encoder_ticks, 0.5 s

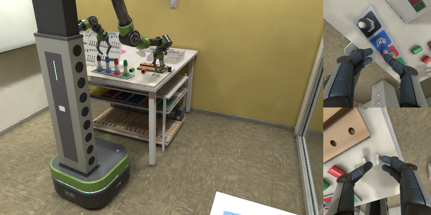R joints 15 13 71 40 -84 87, 542 -270 818, 0 0 -100, -29 -96 0, 20, tips 0 -19 145, 12 18 147, -12 18 147. L joints -12 -18 123 21 -70 147, 391 119 932, 0 -1 -100, 73 -68 1, 24, tips 0 24 147, 12 -18 147, -12 -18 147. Torso joints 731. Base. Camera -1124 -1146 1437, 80 40 -45, 46 -89 2
2217,2190,2861,2507,1092,3043,20,0,-19,145,12,18,147,-12,18,147,1917,1846,3442,2289,1249,3726,24,0,24,147,12,-18,147,-12,-18,147,731,0,0,2048

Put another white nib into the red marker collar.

2216,2189,2863,2506,1092,3044,20,0,-19,146,12,19,146,-12,18,147,1911,1851,3463,2278,1224,3740,20,0,19,146,12,-18,147,-12,-18,147,731,0,0,2048
